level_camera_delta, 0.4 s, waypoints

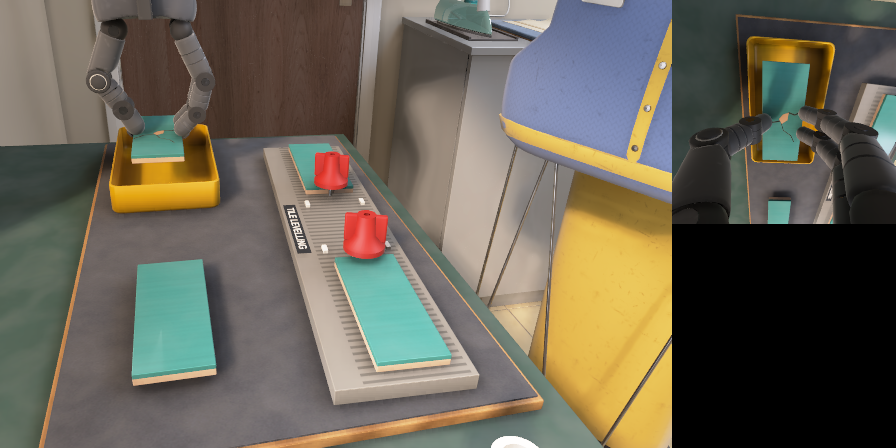R -207 227 701, 2 100 0, 96 -2 26, 33, tips 0 -28 177, 15 28 178, -15 28 178. Camera 318, 2 46 89, 100 -5 0

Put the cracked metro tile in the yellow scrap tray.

R505528502500500500485t500529487i500476492m500476492
